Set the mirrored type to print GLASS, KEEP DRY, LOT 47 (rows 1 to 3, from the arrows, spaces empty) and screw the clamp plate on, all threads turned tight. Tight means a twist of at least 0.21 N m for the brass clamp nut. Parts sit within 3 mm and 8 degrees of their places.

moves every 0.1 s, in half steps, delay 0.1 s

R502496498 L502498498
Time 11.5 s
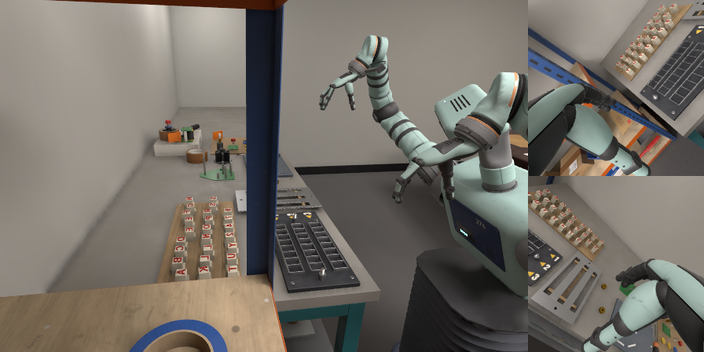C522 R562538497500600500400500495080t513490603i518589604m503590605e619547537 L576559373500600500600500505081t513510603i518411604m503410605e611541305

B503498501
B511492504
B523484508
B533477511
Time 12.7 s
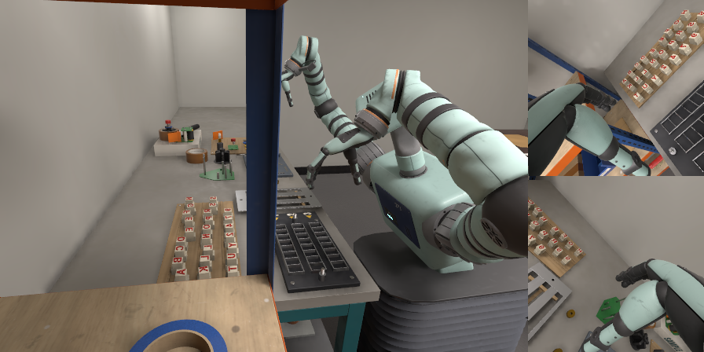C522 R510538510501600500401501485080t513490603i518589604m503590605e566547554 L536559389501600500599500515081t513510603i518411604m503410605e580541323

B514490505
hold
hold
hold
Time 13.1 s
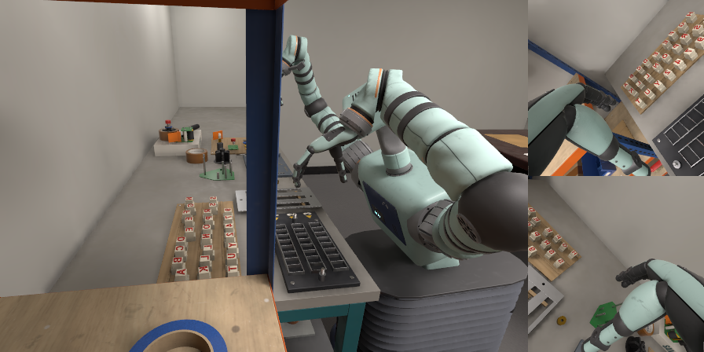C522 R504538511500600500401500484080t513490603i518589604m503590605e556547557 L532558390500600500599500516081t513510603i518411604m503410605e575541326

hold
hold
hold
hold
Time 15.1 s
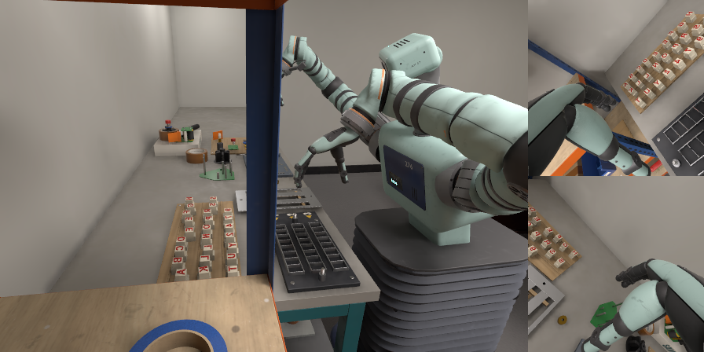C522 R504538511500600500401500484080t513490603i518589604m503590605e571528564 L532559390500600500599500516081t513510603i518411604m503410605e580526324

hold
R504496499 L502496500
hold
hold
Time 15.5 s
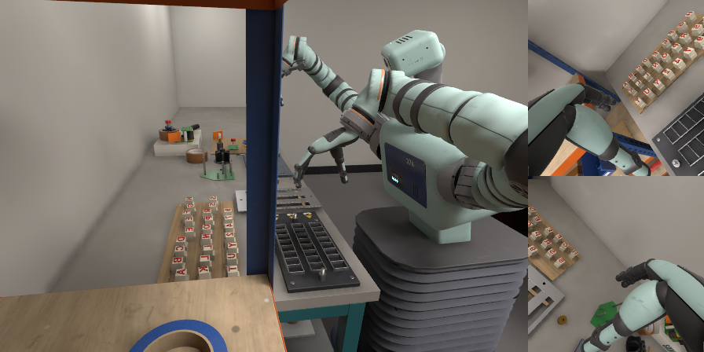C522 R504538511500600500401500484080t513490603i518589604m503590605e572527564 L532559390500600500599500516081t513510603i518411604m503410605e581525324

hold
L457524509t500496501i500504501m500504500
L412552519t500490501i500510501m500510500
L392564522t500489501i500512501m500512500
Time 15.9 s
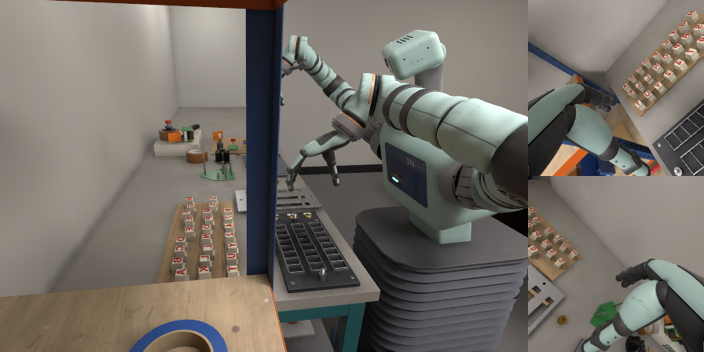C522 R505538511500600500401500484080t513490603i518589604m503590605e572527564 L526563392500600500599500516081t513509604i518413605m503412605e577526325

L392566522t500487500i500512500m500512500
L396564523t500489500i500511500m500512500
L399564522t500488500i500511500m500512500
L397564521t500489500i500511500m500512500
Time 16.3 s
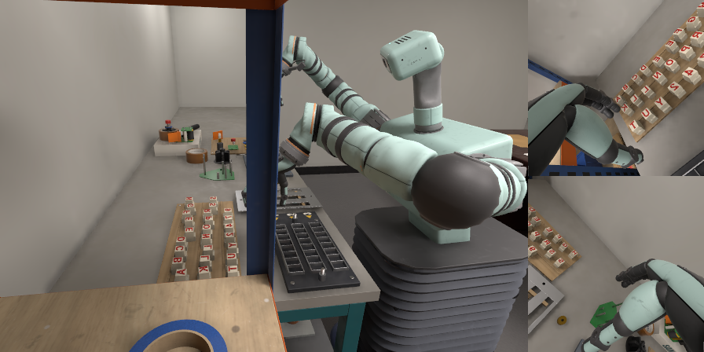C522 R504538511500600500401500484080t513490603i518589604m503590605e572527564 L502577396501600500599499516054t513494605i518428606m503427605e562537333

R502496498 L394564523t500489499i500505499m500502499
L399570522t500499500i500501500m500501500
L405576519t500501500i500501500m500501500
L425576516t501487497i500511498m500507499
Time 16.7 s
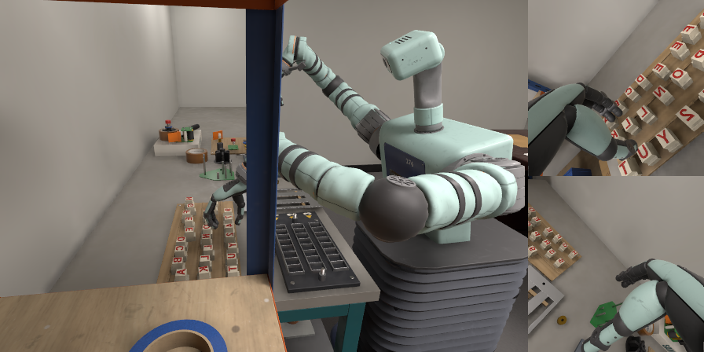C522 R504538511500600500401500484080t513490603i518589604m503590605e572527564 L479593401502600500599498516039t513485604i518435605m503433605e550550344

L448568511t500499500i500502500m500502500
L474540504501500504500t500493500i500504500m500502500
L494510501t499505501i500496501
hold
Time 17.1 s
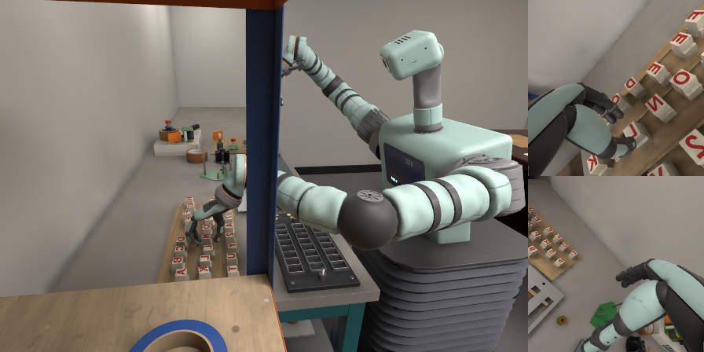C522 R504538511500600500401500484080t513490603i518589604m503590605e572527564 L469605403501600500599499516030t513480604i518440605m504437605e545560353

hold
Lt500502500
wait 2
L502494498
hold
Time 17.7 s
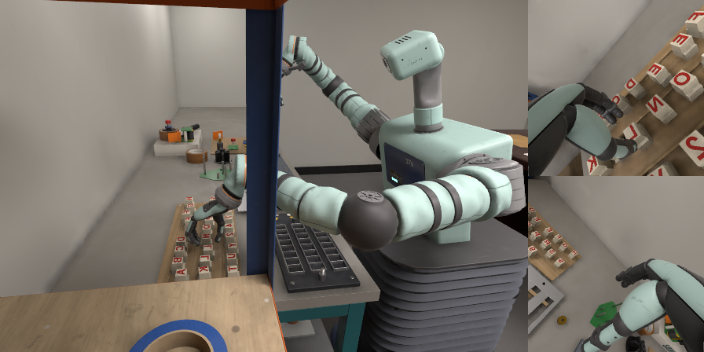C522 R504538511500600500401500484080t513490603i518589604m503590605e572527564 L469605403500600500599500516034t513484604i518438605m504437605e545560353

hold
hold
L504514499500502500500t500495500i500505500m500504500
L504530499500504500500
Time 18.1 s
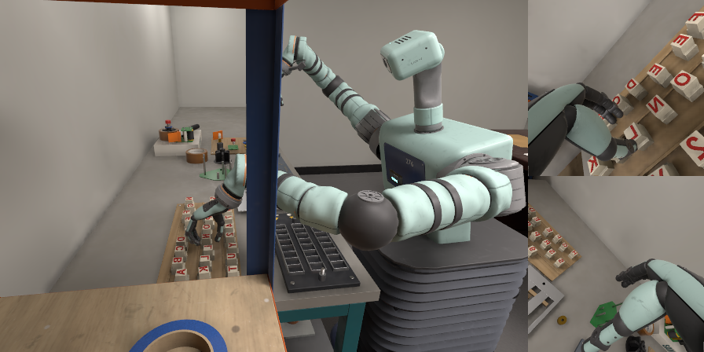C522 R504538511500600500401500484080t513490603i518589604m503590605e572527564 L469605403500600500599500516034t513484604i518438605m504437605e545560353

L504528499i500505500m500505500
L502516498t500496500i500505500m500504500
L502506498t500496500m500504500
L502496498t500499500i500501500m500501500
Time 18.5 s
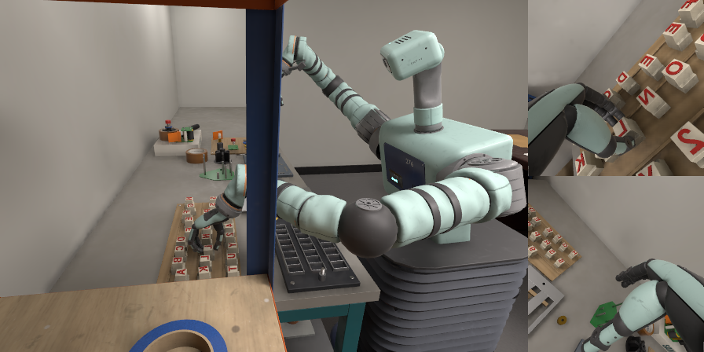C522 R504538511500600500401500484080t513490603i518589604m503590605e572527564 L469611403500600500599500514022t513478604i518444605m504443605e545563353

L504482499t501490498i500507498m500503499
L502466498t502477491i499516494m500507497
L502452498t504468486i499522491m500511496
L508444502t503472487i499519492m500509496
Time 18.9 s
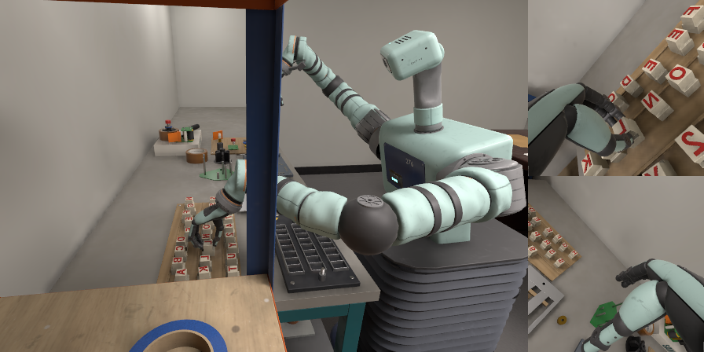C522 R504538511500600500401500484080t513490603i518589604m503590605e572527564 L469606403500600500599500514017t513475604i518446605m503445604e545562352

L539454519t503474489m500510496
L571468539t503477491i499517494m501509497
L592482548t502481493i500515495m501507498
L599490553500498498500t502484494i500512496m501505498
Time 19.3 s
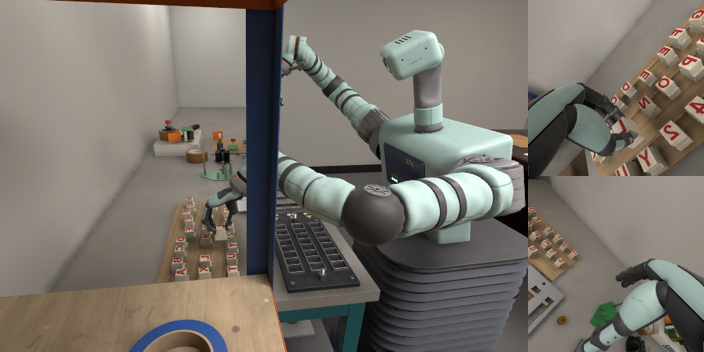C522 R504538511500600500401500484080t513490603i518589604m503590605e572527564 L479598409499600500599501514016t513475604i517446605m503445605e546556351

L601494554t501488496i499510497m500504499
L599496553t501491498i499508498m500503499
L599502553t501492498i499507498
L597504553
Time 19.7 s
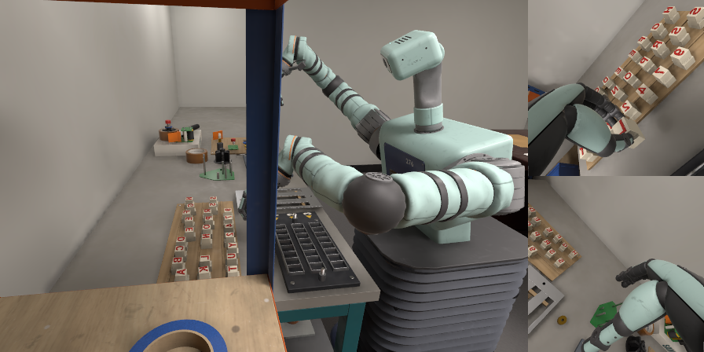C522 R504538511500600500401500484080t513490603i518589604m503590605e572527564 L500597421499600500599501515018t513476604i518446605m504445605e546552352

L584510546500498498500i500506498
L564514533t501490497i500507498
L535510516t501488497i500508498m500504499
L513502505t501486496i499510497
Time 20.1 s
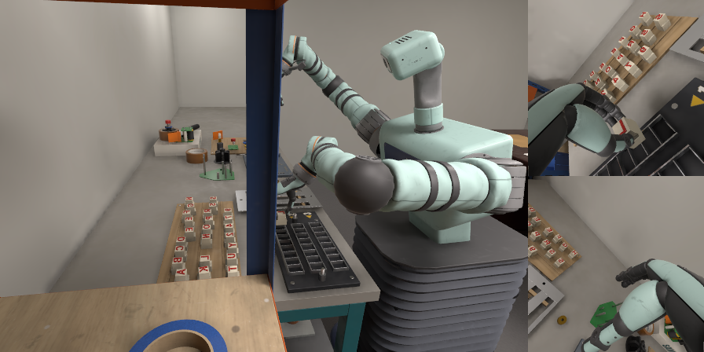C522 R504538511500600500401500484080t513490603i518589604m503590605e572527564 L515600430500600500599500516018t513476604i518446605m504445605e543547359

Lt501485496
Lt501486496m500505498
L502500498t501487496i500509497m500504498
L502514498499496504500t501488496
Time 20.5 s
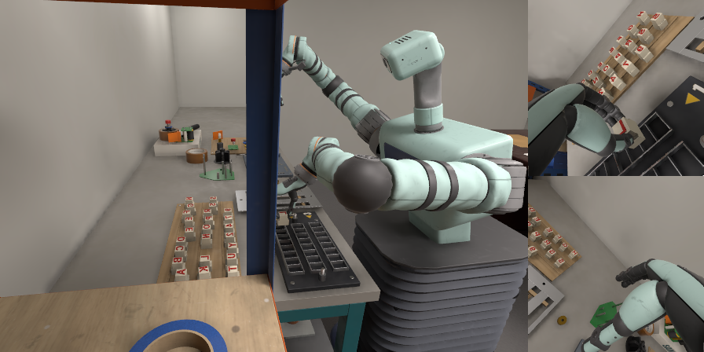C522 R504538511500600500401500484080t513490603i518589604m503590605e572527564 L516601430500600500599500516017t513476604i517446605m504445605e543547359

L502528498501494506500t501489497i500508498
L502528498501496506500
L502522498t502487496i499509497m500504499
L502518498
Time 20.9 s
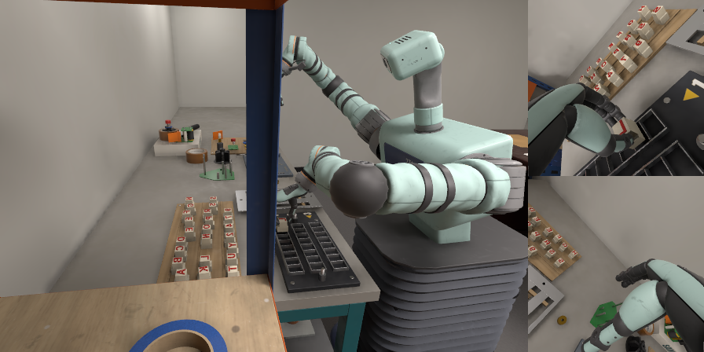C522 R504538511500600500401500484080t513490603i518589604m503590605e572527564 L516606430497600500598503519018t512476604i518446605m504445605e542550361

L502514498
L502506498
L502500498
hold
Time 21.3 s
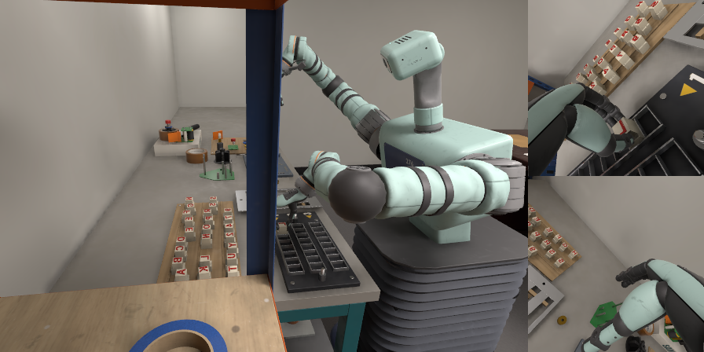C522 R504538511500600500401500484080t513490603i518589604m503590605e572527564 L516609430497600500598503519017t513476604i517446605m504445605e542552361

hold
L502498498t501493499i500504499m500502500
L502500498t499500500i500501500m500501500
L502498498t500501500i500499500m500499500
L502492498t500502500i500498500m500498500
L502486498t500502500i500498500m500497500
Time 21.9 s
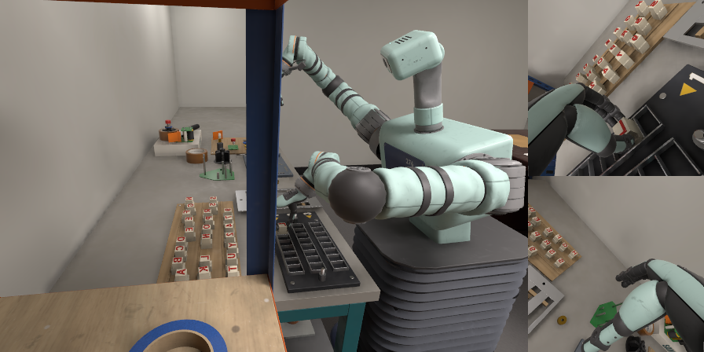C522 R504538511500600500401500484080t513490603i518589604m503590605e572527564 L516610430497600500598503519020t513478604i517445605m504445605e542553361

L502478498t500502500i500497500m500497500
L502468498t500505500i500494500m500494500
L495460493t500505500i500494500
L463468465500502500500
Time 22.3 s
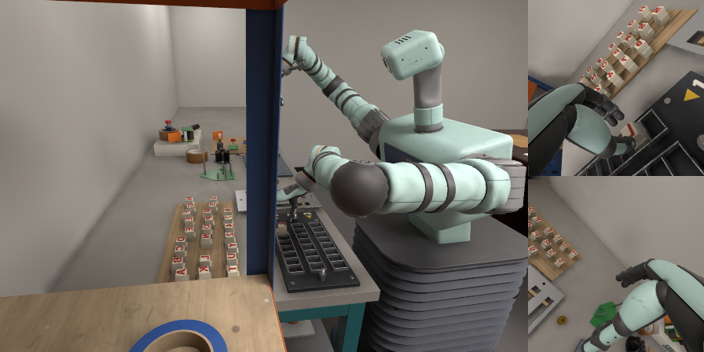C522 R504538511500600500401500484080t513490603i518589604m503590605e572527564 L516605430497600500598503519028t513481604i517441605m504440605e542549361

L426482436500504498500
L410494418500504498500
L409496415500506500500
L410496418500506500500
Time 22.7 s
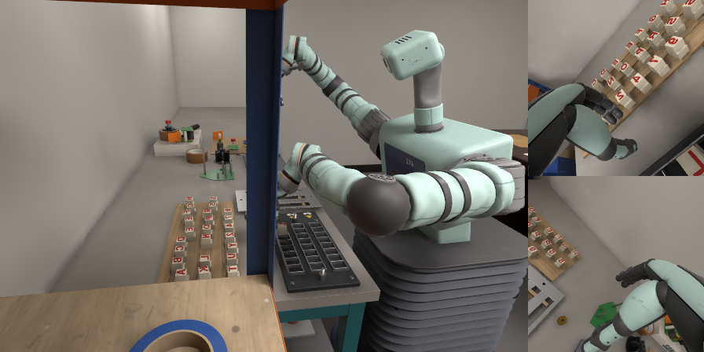C522 R504538511500600500401500484080t513490603i518589604m503590605e572527564 L500602416498600500599501516033t512484604i517438605m504437605e546552350

L410498420500506500500
L410498420500506500500
L410498418500506500500
L408498417500504502500
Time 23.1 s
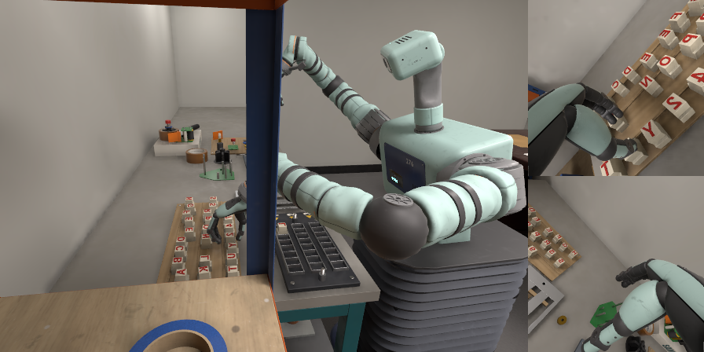C522 R504538511500600500401500484080t513490603i518589604m503590605e572527564 L480601399500600500599500511034t512484604i517437605m504437605e550556343

L412504420500504502500
L423512431500504502500
L438518447500504502500
L466514470
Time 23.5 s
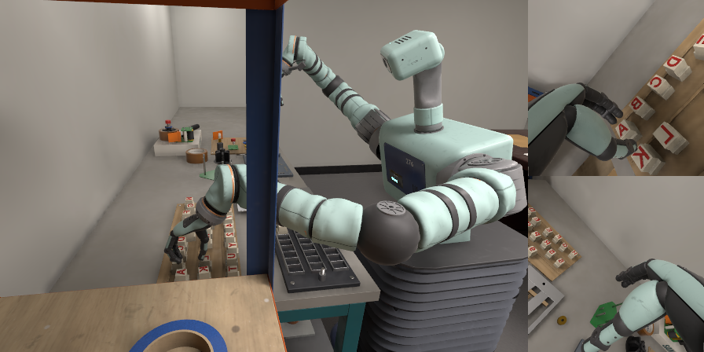C522 R504538511500600500401500484080t513490603i518589604m503590605e572527564 L461604382501600500600499508034t512484604i517437605m504437605e549560345

hold
hold
hold
hold
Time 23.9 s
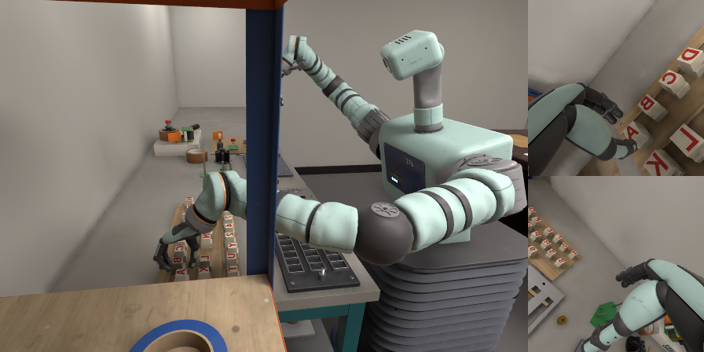C522 R504538511500600500401500484080t513490603i518589604m503590605e572527564 L458605380500600500600500507034t512484604i517437605m504437605e548562347

hold
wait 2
L502496500
hold
hold
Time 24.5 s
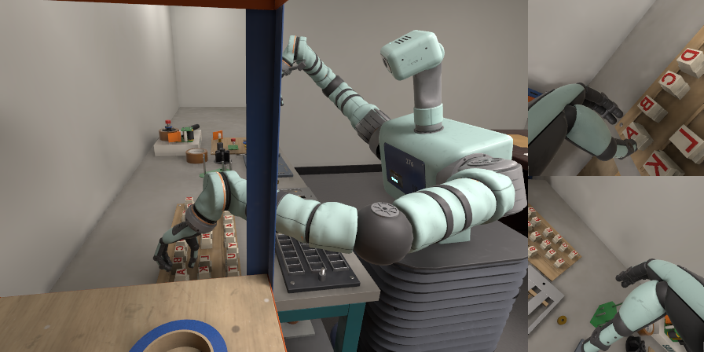C522 R504538511500600500401500484080t513490603i518589604m503590605e572527564 L458605380500600500600500508034t512484604i517437605m504437605e548562347

hold
L504514499500496500500t500495500i500505500m500505500
L506528499500492500500
L504524501500494500500t500495500i500505500m500505500
L502516498t500496500i500505500m500505500
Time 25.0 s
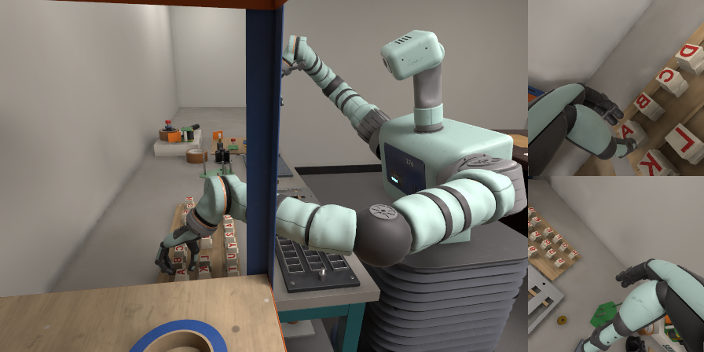C522 R504538511500600500401500484080t513490603i518589604m503590605e572527564 L458608380500600500599500510028t513481604i517441605m504441605e548563347

Lt500498500i500502500m500502500
L504496499t501491498i500507498m500503499
L504482499t502479493i500514495m500507497
L502466498t503471488i500519493m500510496
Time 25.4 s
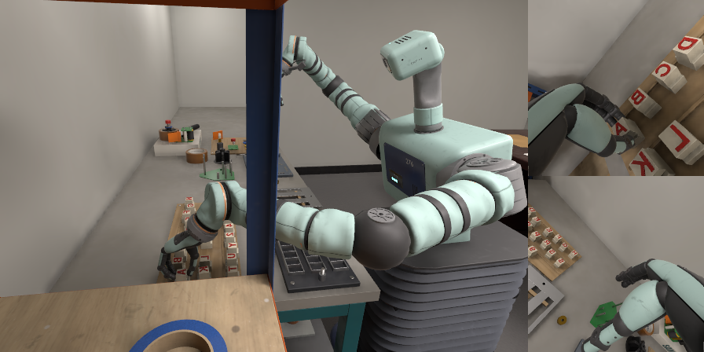C522 R504538511500600500401500484080t513490603i518589604m503590605e572527564 L459611380500600500599500511020t513477604i517445605m504444605e548565347

L502452498t503473489
L509446504t503475489
L539454527500498500500t503477491i498516494e505472487
L572468551t502480492i498514495m500508497e511474478
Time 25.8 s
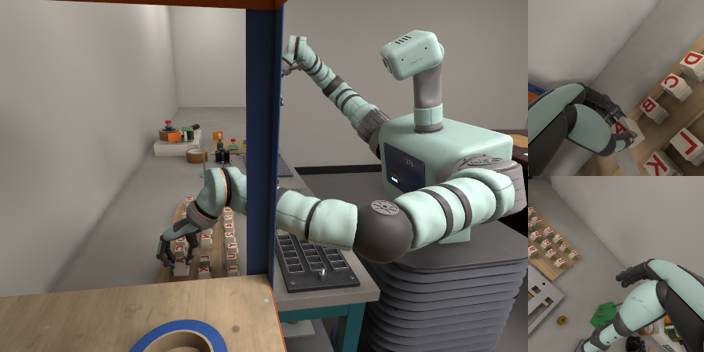C522 R504538511500600500401500484080t513490603i518589604m503590605e572527564 L459602381500600500599500511016t513475604i519446605m503445605e548560347

L592480564t502484494i498512496m500506498e514480476
L599490570500498498500t501487496i500509497m500504499
L603498571t501489497i500508498
L602496573500498498500t501490497i500507498
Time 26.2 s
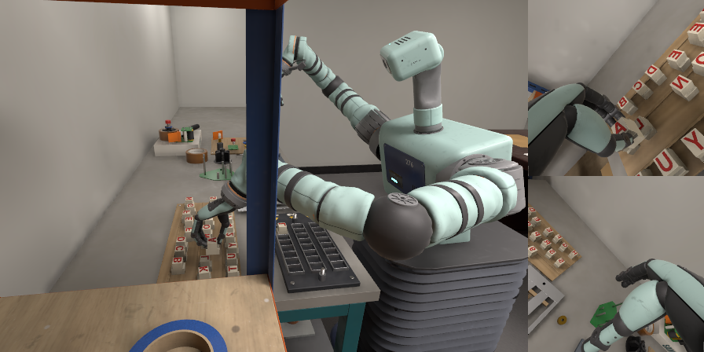C522 R504538511500600500401500484080t513490603i518589604m503590605e572527564 L477598394499600500599501513017t513475604i517446605m503445605e551555341

L602498573500498498500t501490498m501504499
L602498573500498498500m501503499
L600500572500498498500t501487497i500508498m501504499
L598504572500498498500t501487496
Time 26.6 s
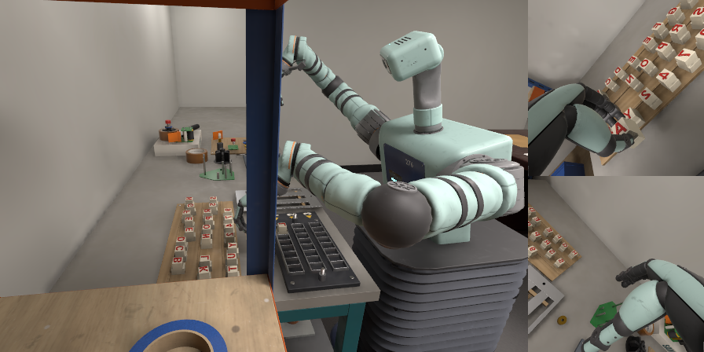C522 R504538511500600500401500484080t513490603i518589604m503590605e572527564 L498598410499600500599501514018t513476604i518446605m504445605e550551343

L583510560500498498500t501488497
L564514543t501490497i499507498
L538510523t501492497i499506498m500504498
Lt501493498i499505498m500503498
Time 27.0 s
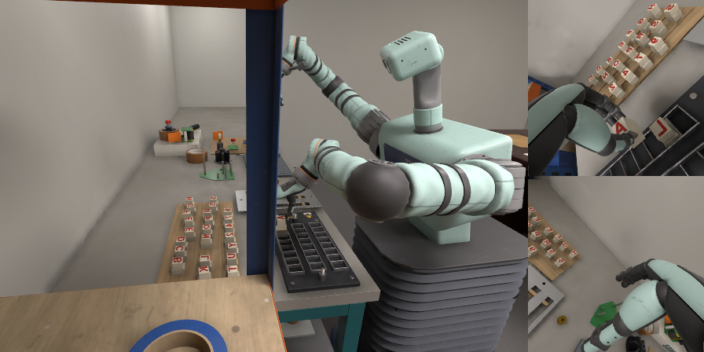C522 R504538511500600500401500484080t513490603i518589604m503590605e572527564 L515600423499600500599501516018t513476604i518446605m504445605e546546353

Lm500503499
Lt501489497i500507498
L502500500t502482495i500511497m500505499
L502514500500500502500t502481494m500506498
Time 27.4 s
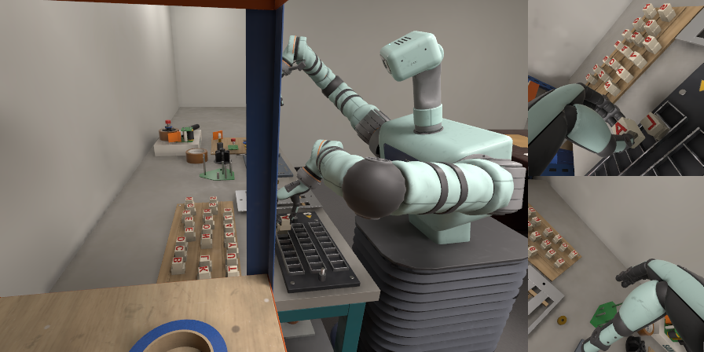C522 R504538511500600500401500484080t513490603i518589604m503590605e572527564 L517601424500600500599500516018t513476604i517446605m504445605e545546353

L500530498i499512496m500507497
L500530498500500502500t501484495i499512496
L502522498t501486496i499510497m500506498
L502518498t501488496i500509497m500505498
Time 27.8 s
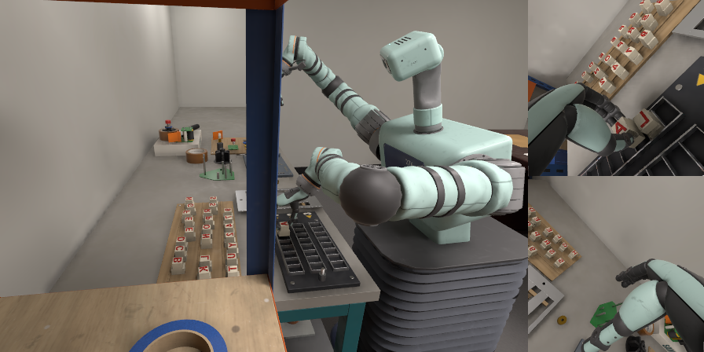C522 R504538511500600500401500484080t513490603i518589604m503590605e572527564 L517606424499600499599501516017t513475604i517446605m504446605e545550354

L502514498t501489497i500508498m500504499
L504508499i500507498
Lt501489497
Lt501490497
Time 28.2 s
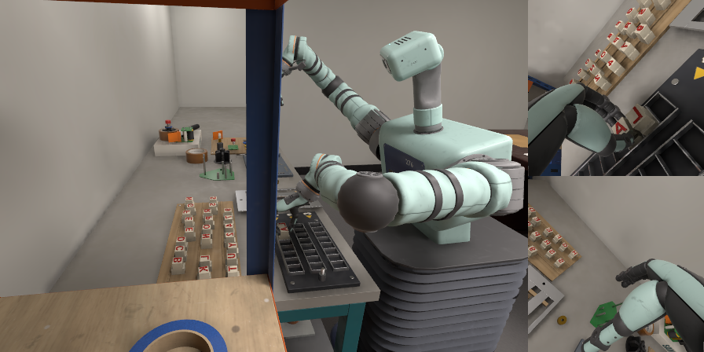C522 R504538511500600500401500484080t513490603i518589604m503590605e572527564 L517610424499600499599501516018t513476604i517446605m504445605e544552354

hold
Lt501491498m500504499
hold
L500496498t501489497
L501496496
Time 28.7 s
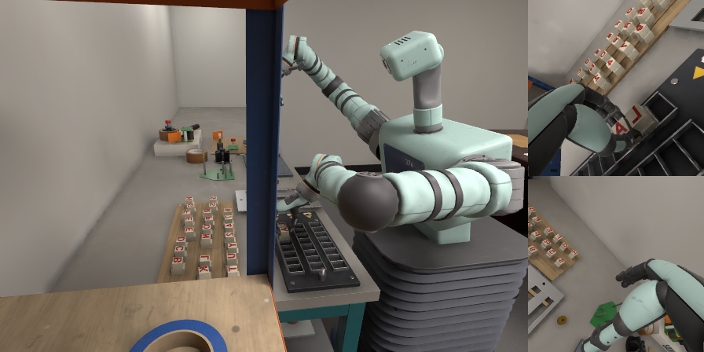C522 R504538511500600500401500484080t513490603i518589604m503590605e572527564 L517610424499600499599501516018t513476604i517446605m504446605e544552354

hold
Lt501490497i500506498
hold
Lt500491498
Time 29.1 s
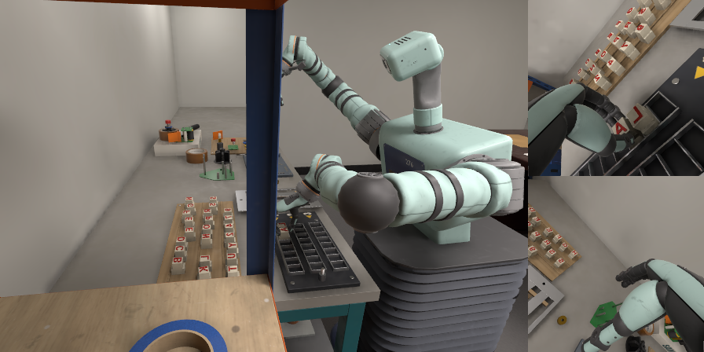C522 R504538511500600500401500484080t513490603i518589604m503590605e572527564 L517610424499600499599501516018t513476604i518446605m504446605e544552354

L502498498t500495499i500503499m500502499
L502500498t500500501i499500500m500501500
Lt500501500i500499500m500499500
L502496498t500501500i500498500m500498500
